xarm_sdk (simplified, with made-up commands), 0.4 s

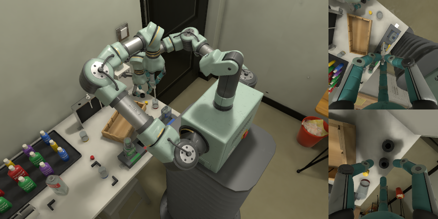R 564 -121 945, 0 0 -100, 3 -100 0, 51, tips 0 -33 147, 29 17 146, -29 17 147. L 367 -23 1212, 2 0 -100, -47 -88 -1, 7, tips 0 11 146, 12 -6 146, -9 -5 146. Base. Camera -178 548 1958, 42 -49 -77, -77 -64 -2
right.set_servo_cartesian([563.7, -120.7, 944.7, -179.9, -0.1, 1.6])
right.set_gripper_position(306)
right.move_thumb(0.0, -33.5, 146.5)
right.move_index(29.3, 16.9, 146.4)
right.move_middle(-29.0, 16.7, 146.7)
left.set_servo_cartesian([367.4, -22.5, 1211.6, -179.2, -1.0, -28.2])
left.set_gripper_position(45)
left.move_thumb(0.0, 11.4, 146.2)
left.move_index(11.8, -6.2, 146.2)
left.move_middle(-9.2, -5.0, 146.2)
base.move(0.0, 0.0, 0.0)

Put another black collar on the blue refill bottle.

right.set_servo_cartesian([563.6, -121.3, 944.6, -179.9, 0.0, 1.6])
right.set_gripper_position(307)
right.move_thumb(0.0, -33.0, 146.4)
right.move_index(29.3, 17.0, 146.4)
right.move_middle(-29.4, 16.4, 146.7)
left.set_servo_cartesian([327.3, -57.7, 1178.9, -179.9, 0.0, -28.1])
left.set_gripper_position(0)
left.move_thumb(0.0, -0.5, 139.9)
left.move_index(-4.5, 2.8, 136.7)
left.move_middle(5.8, 3.9, 136.3)
base.move(0.0, 0.1, 0.0)
